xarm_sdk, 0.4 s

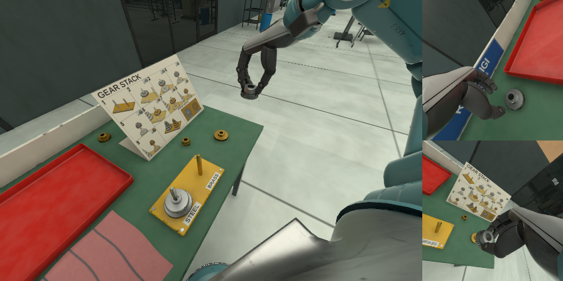R 419 -298 337, -1 0 -100, 99 17 -1, 22, tips 15 27 124, 24 66 125, 6 62 124. L 508 632 74, 0 0 -100, -100 0 0, 41, tips 15 -18 124, 23 -75 125, 7 -75 125. Base. Camera 153 -38 524, 60 -32 -73, -48 -88 0
right.set_servo_cartesian([419.2, -297.6, 337.5, -179.7, -0.2, 99.8])
right.set_gripper_position(195)
right.move_thumb(14.9, 27.1, 124.0)
right.move_index(23.7, 66.2, 125.0)
right.move_middle(6.1, 62.0, 124.0)
left.set_servo_cartesian([507.6, 632.3, 73.6, -179.9, -0.3, -90.1])
left.set_gripper_position(366)
left.move_thumb(14.6, -18.4, 124.2)
left.move_index(23.4, -74.7, 125.3)
left.move_middle(6.5, -74.9, 124.9)
base.move(0.0, 0.0, 0.0)

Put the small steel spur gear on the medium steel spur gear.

right.set_servo_cartesian([419.0, -297.6, 337.9, -179.7, -0.2, 99.8])
right.set_gripper_position(64)
right.move_thumb(18.8, 60.0, 111.1)
right.move_index(20.5, 44.2, 116.3)
right.move_middle(5.8, 51.5, 118.7)
left.set_servo_cartesian([509.9, 622.3, 62.4, -179.8, 0.0, -90.1])
left.move_thumb(14.5, -18.5, 124.2)
left.move_index(23.5, -74.4, 125.3)
left.move_middle(6.6, -74.9, 124.9)
base.move(0.1, -0.2, 0.0)
